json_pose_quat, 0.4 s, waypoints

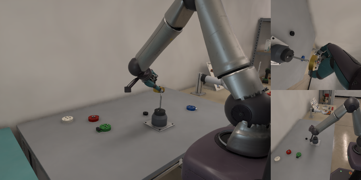R 533 -184 210, -30 -73 -61, 92 -38 1, 35, tips 15 11 125, 15 78 125, 6 45 63, -10 42 56, -22 42 50. Base. Camera -103 546 500, 71 -64 -30, -67 -75 3
{"arm": {"position": [0.533, -0.184, 0.210], "rotation": [0.249, 0.747, 0.497, -0.364], "gripper": 0.035, "thumb": [0.015, 0.011, 0.125], "index": [0.015, 0.078, 0.125], "middle": [0.006, 0.045, 0.063], "ring": [-0.010, 0.042, 0.056], "little": [-0.022, 0.042, 0.050]}, "base": [0.000, 0.000, 0.000]}

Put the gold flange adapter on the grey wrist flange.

{"arm": {"position": [0.534, -0.205, 0.198], "rotation": [0.197, 0.805, 0.408, -0.383], "gripper": 0.020, "thumb": [0.016, 0.029, 0.122], "index": [0.017, 0.061, 0.122]}}
